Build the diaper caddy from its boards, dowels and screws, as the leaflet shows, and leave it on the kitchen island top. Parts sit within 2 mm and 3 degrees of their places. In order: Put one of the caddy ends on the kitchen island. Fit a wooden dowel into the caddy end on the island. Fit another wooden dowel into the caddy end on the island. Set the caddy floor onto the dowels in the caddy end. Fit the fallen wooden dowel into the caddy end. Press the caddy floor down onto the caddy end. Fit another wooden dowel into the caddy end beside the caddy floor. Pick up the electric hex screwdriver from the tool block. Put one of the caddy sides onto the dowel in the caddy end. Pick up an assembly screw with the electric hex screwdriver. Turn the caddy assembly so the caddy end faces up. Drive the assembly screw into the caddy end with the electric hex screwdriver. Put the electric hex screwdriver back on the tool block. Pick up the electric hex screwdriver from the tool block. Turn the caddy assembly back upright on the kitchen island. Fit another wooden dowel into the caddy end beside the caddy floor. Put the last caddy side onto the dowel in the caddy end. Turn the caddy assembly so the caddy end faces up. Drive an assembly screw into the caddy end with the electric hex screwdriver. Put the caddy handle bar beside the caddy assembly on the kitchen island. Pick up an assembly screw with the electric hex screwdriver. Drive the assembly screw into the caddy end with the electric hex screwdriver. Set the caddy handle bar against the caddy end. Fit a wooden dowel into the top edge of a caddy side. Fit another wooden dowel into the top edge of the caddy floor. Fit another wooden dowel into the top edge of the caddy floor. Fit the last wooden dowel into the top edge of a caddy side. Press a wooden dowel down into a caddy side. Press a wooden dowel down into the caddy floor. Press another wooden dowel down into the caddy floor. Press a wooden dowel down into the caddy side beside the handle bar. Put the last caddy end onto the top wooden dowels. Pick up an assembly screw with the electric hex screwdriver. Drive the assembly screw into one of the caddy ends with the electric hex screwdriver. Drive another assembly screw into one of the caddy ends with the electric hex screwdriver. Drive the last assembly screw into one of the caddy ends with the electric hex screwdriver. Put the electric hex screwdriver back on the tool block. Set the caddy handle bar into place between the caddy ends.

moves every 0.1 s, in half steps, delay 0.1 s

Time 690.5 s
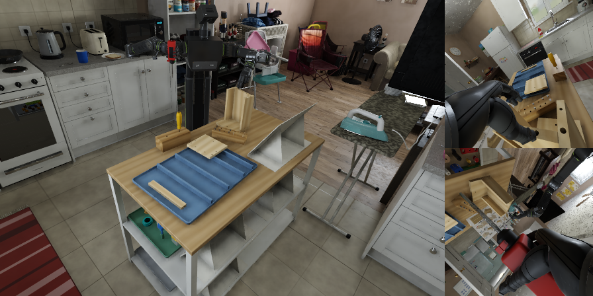C536 R440611629536505407593510536031t513497605i521544600m504538600r488540599l476548590e353631709 L543648624481597483509519598049t513495605i520434606m505433606r492467556l482468550e585626719

L527508436517424500500t500496500i500503499m500503499e436470434
L527508436517424500500t501482498i499513498m500512497r500500498l501499498e424466430
L529506437517424500500t500497500i500501500m500501500r500499500l501500500e410472426
L526506445516432499500t500488498i500504499m500504499r500500499l501500500e405482430
L522504454513444499500t499504501i501494501m500495502r500500501l500500501e408486439
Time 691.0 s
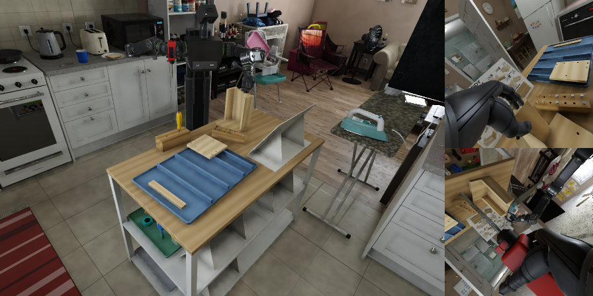C536 R440611629536505407593510536031t513497605i521544600m504538600r488540599l476548590e353631709 L550650610488599489456505590028t513481604i519441605m505440604r492466555l482467549e569620705

L516504470508460498500
L511502481506472499500t500506501
L508500491504484498500i500499500m500499500
L504500498501492498500
hold
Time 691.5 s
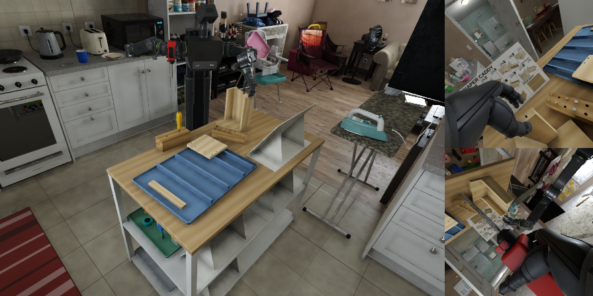C536 R440611629536505407593510536031t513497605i521544600m504538600r488540599l476548590e353631709 L552651603490599493435499576036t513485605i520436605m505437606r492466556l482467550e558618699

hold
hold
hold
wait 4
L501508503
L501518503
